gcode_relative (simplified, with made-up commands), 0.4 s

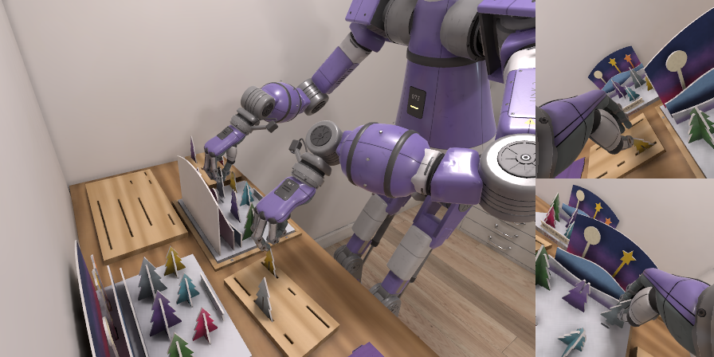R 517 -151 893, 10 1 -99, 98 16 10, 0, tips 15 41 124, 24 54 125, 6 54 125, -10 43 56. L 494 134 902, 9 2 -100, -96 -27 -9, 13, tips 15 -33 124, 23 -60 125, 6 -61 125, -10 -40 66. Base. Camera 697 573 1337, -35 -78 -52, -92 39 3

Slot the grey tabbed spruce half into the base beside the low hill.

T1 G91 G1 X0.4 Y-0.4 Z-6.1 A1.3 B0.7 C1.5 S0.1
T2 G91 G1 X-1.4 Y-0.6 Z-13.6 A-0.3 B0.4 C0.0 S13.1
